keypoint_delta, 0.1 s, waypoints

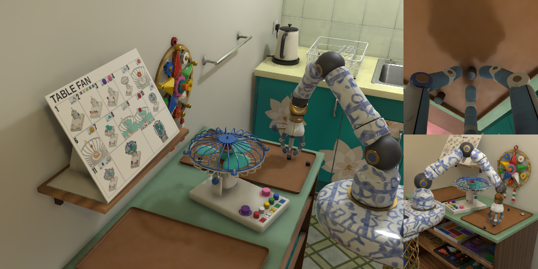R 402 970 1652, -6 99 -8, 30 10 95, 30, tips 0 -23 147, 20 11 146, -20 11 147. Base. Camera 1007, 1 47 88, 100 -2 0

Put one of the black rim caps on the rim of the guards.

R499513498501502506500500498t500499500i499500500m500500500 B500500500
